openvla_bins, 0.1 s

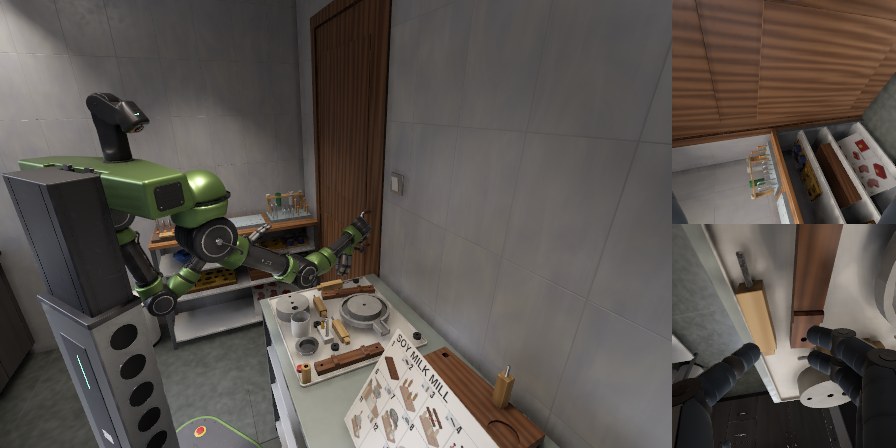R 16 206 1406, -28 94 20, 32 28 -90, 39, tips 0 -29 145, 12 27 146, -12 27 146. L -327 107 1459, 68 7 73, -25 95 15, 126, tips 0 103 127, 12 -102 129, -12 -102 129. Base. Camera 805, -1 -93 -36

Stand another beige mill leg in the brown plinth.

126 133 132 128 126 129 79 128 128 128 128 128 128 128 128 128 128 128 128 128 128 128 255 128 128 128 128 128 128 128 128 128 128 128 128
